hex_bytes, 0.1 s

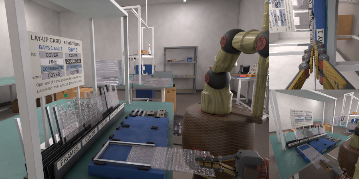R 223 356 565, -96 2 28, 2 100 0, 1. Base. Camera 1152, 0 17 98, 100 2 0

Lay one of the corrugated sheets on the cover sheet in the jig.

7EF802816800800800FFC800800800
